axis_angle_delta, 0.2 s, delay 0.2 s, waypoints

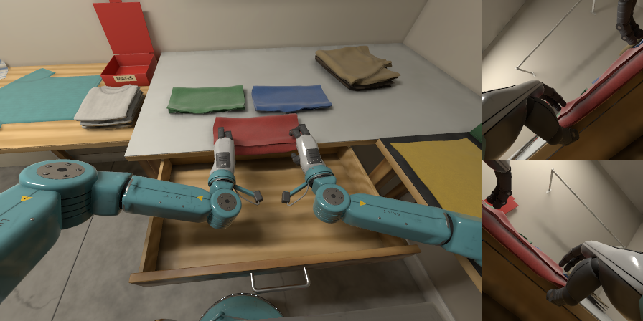R 554 -203 853, 77 0 -64, 64 0 77, 52, tips 15 14 124, 22 80 125, 4 81 125. L 563 2 852, 77 0 -64, -64 0 -77, 52, tips 15 -14 124, 21 -80 125, 4 -81 125. Base. Head -5 52. Camera 170 -7 1288, 61 -5 -79, -9 -100 0

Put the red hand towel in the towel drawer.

right position: 0.4 0.0 -0.4; rotation: -0.01 1.00 0.04 9.3; gripper: 5.2; thumb: 0.0 0.0 0.0; index: 0.0 0.0 0.0
left position: 0.4 0.0 -0.4; rotation: -0.01 1.00 0.00 9.1; gripper: 5.2; thumb: 0.0 0.0 0.0; index: 0.0 0.0 0.0
base: 0.0 0.0 0.0
